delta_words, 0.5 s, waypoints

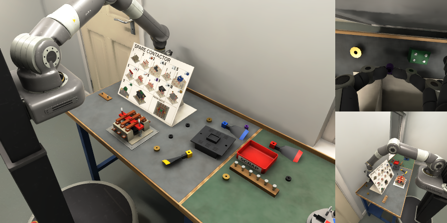R -56 790 1358, -2 100 3, 73 4 -68, 9, tips 0 -20 158, 30 114 165, 0 12 160, -30 114 165. Base. Camera 831, -1 60 80, 100 1 0

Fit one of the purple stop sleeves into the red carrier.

R right 8 up 113 near 12 ccw 4 close 9t500507497i500485509m500489494r500485509
